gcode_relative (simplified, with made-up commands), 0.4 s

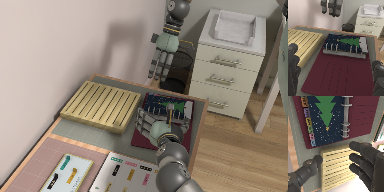R 459 -246 127, 15 45 -88, -8 89 44, 47, tips 0 -33 145, 23 32 147, 0 32 147, -23 32 146. L 403 -39 104, 21 -90 -37, -98 -19 -10, 126, tips 0 75 145, 23 -74 147, 0 -74 147, -23 -74 147. Base. Camera 352 633 747, 13 -76 -63, -98 -21 6

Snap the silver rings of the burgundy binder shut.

M2
